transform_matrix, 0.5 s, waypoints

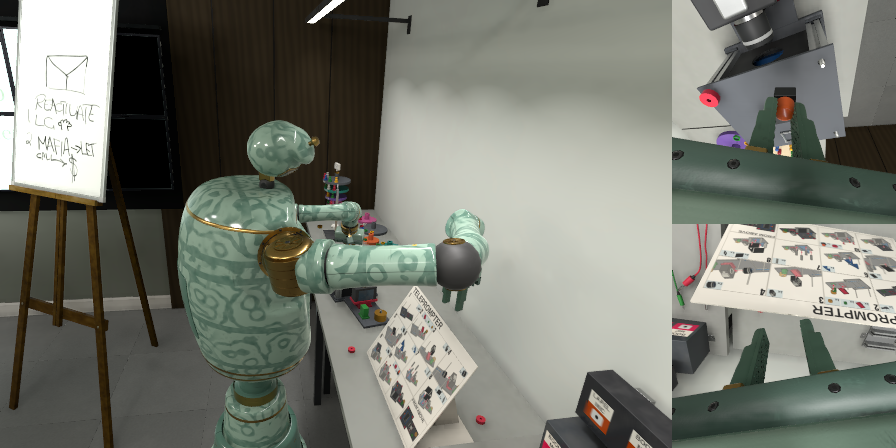R 488 -194 359, 0 0 -100, -20 98 0, 34. L 473 472 206, 14 21 -97, -84 55 0, 16. Base. Camera -153 -986 919, 34 88 -35, 94 -34 4
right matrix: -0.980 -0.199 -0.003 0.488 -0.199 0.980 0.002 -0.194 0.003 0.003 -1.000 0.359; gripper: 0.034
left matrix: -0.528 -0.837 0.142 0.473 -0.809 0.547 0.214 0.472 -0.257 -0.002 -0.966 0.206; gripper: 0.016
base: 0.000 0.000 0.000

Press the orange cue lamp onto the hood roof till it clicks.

right matrix: -0.979 -0.203 -0.002 0.488 -0.203 0.979 0.001 -0.194 0.002 0.002 -1.000 0.359
left matrix: -0.287 -0.955 0.080 0.506 -0.921 0.298 0.251 0.579 -0.263 -0.002 -0.965 0.202; gripper: 0.001
base: 0.000 -0.001 -0.001
